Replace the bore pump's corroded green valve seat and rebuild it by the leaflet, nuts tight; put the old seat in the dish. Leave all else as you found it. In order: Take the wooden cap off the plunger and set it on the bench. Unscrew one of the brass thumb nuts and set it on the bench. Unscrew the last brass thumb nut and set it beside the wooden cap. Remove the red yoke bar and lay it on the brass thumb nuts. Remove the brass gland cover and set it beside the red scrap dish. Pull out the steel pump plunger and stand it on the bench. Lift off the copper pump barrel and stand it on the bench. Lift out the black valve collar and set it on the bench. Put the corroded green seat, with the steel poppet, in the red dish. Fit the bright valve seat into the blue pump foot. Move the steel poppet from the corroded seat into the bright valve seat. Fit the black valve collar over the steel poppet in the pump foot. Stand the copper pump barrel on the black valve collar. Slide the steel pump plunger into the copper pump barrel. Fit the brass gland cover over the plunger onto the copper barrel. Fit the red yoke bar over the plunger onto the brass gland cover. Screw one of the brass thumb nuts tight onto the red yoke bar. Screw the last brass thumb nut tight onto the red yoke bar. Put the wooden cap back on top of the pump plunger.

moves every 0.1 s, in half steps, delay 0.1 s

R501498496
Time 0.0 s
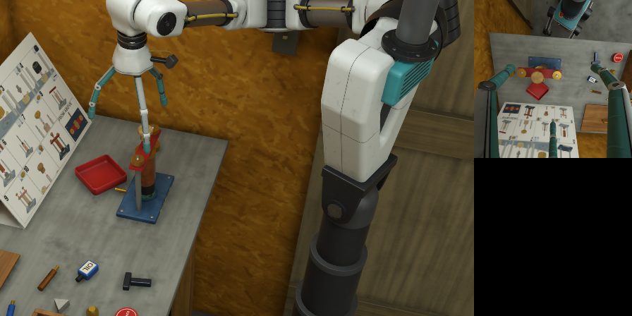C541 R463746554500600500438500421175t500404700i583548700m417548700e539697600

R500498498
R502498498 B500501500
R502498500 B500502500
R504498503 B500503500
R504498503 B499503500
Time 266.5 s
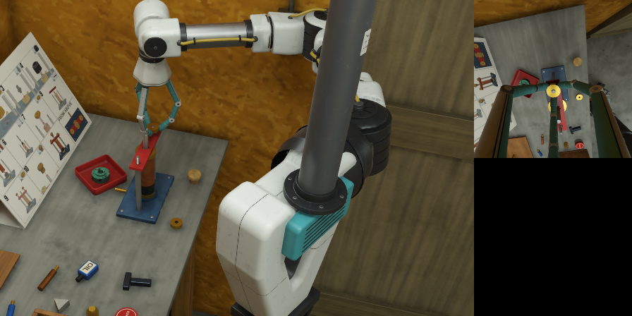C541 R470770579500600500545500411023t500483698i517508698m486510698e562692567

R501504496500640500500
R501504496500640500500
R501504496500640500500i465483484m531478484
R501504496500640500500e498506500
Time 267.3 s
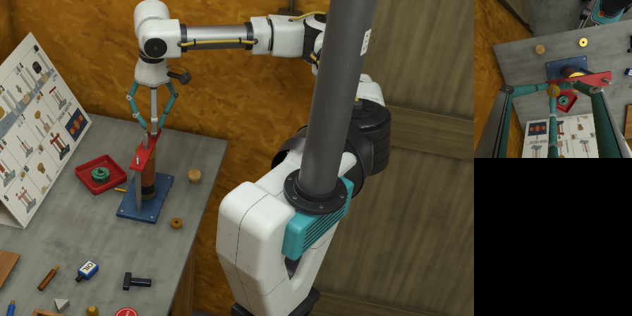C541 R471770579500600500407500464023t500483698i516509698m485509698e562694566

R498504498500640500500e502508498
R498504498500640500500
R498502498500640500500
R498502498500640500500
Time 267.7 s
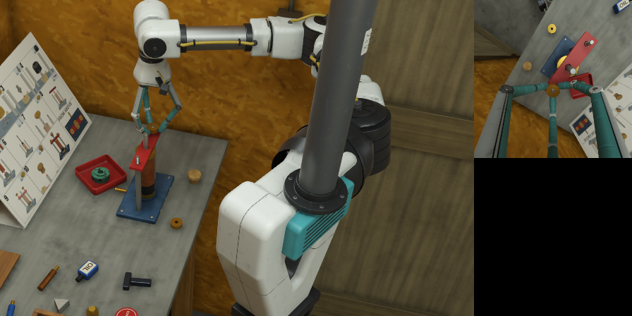C541 R471770579500600500408500540023t500482698i515509698m485508699e561696566

R498504498500640500500e504508499
R500504498500640500500
R500504498500640500500
R500504498500640500500
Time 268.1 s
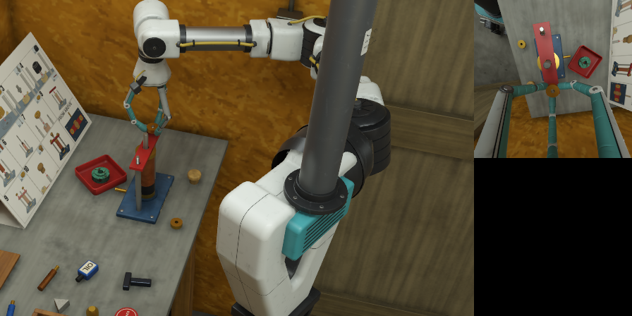C541 R470770579500600500463500593023t500482698i515509698m484508699e561697566

R501504496500640500500i468482484m533482484e504508499
R501502496500640500500
R501502496502640500500
R500504498502640500500
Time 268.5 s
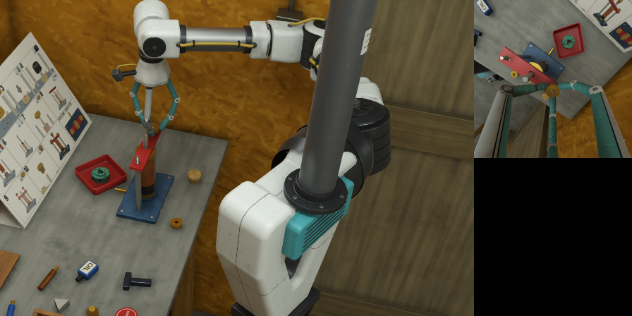C541 R471770579500600500530500595023t500482698i515509698m484508699e561698566

R501504496500640500500e502510498
R500504498500634500500
R500504498500598500500
hold
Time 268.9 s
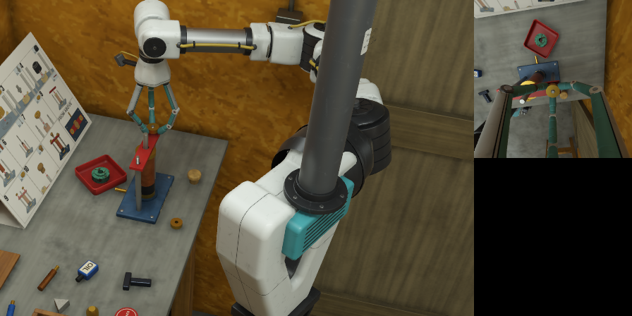C541 R471770579500600500588500548023t500482698i515509698m484509699e561699565

hold
R499502496500508500500
hold
Ri468480485m534481484
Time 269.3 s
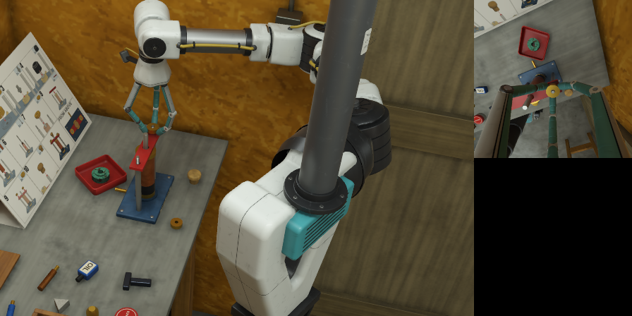C541 R470770579500600500590500543023t500483698i515509698m484509699e561700565

hold
R500498498
hold
hold
hold
R500498498
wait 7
R500500498500496500500t500520494i474484488m528484488
R498504498500490500500t500508498i490494496m511494496
